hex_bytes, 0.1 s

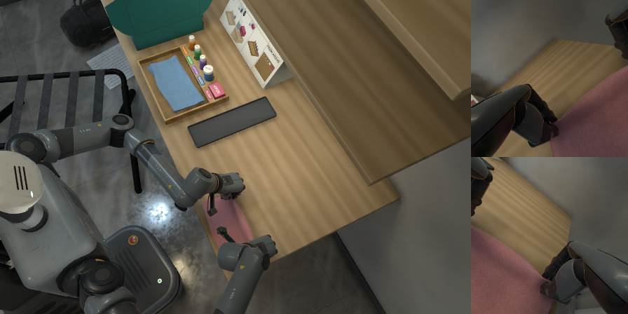R 98 1176 232, -2 100 -1, 91 2 41, 2, tips 17 30 124, 24 49 124, 6 48 124, -13 40 59. L 13 1176 418, 0 100 0, -91 0 -42, 0, tips 17 -31 124, 24 -48 124, 6 -48 123, -13 -41 60. Base. Camera 1207, 2 90 43, 100 -2 0

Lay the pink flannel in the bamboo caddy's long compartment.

7FA7E97538407F6802FFF8008008008008008008008008008008008007F881574B800800800FEC8008008008008008008008008008007F97F4800800800
